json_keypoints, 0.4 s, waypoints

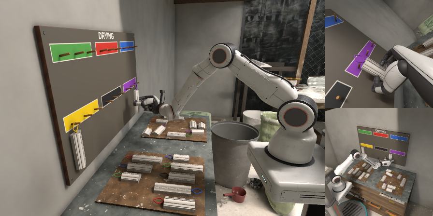R 783 -460 1018, 99 -10 -1, -10 -99 -3, 26, tips 23 34 154, 24 98 156, 9 64 89, -15 61 80, -31 59 72. Base. Camera 490 741 1382, 9 -94 -32, -100 -9 -1
{"arm": {"points": [663.4, -448.0, 1018.9, 785.1, -437.4, 1018.3, 780.5, -482.6, 1017.1], "thumb": [23.5, 34.0, 154.3], "index": [23.7, 97.8, 155.9], "middle": [9.0, 63.8, 89.3], "ring": [-14.7, 61.1, 79.5], "little": [-31.2, 59.5, 72.5]}, "base": [0.0, 0.0, 0.000]}

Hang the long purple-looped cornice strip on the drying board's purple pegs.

{"arm": {"points": [680.5, -450.1, 1009.3, 801.4, -447.0, 1009.3, 798.3, -477.2, 1008.8], "thumb": [24.4, 42.6, 151.5], "index": [24.5, 90.0, 153.3], "middle": [9.1, 63.2, 89.6], "ring": [-15.1, 61.6, 79.1], "little": [-30.5, 59.4, 72.6]}}
